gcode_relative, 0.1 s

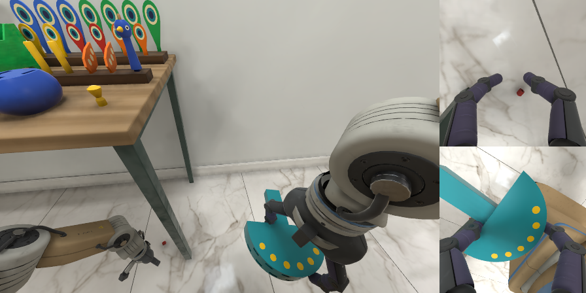R 295 -146 557, 0 0 -100, -91 -42 -1, 80, tips 0 -49 146, 0 48 146. L 420 264 83, 1 1 -100, 48 88 1, 31, tips 0 24 146, 0 -23 147. Base. Head -7 41. Camera 233 -11 867, 75 -9 -66, -12 -99 0

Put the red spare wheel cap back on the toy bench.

T1 G91 G1 X0.0 Y0.0 Z0.0 A0.0 B0.0 C0.0 S65.4
T2 G91 G1 X0.0 Y0.0 Z0.0 A0.0 B0.0 C0.0 S31.2
M100 (base) 16.3 -5.7 0.0
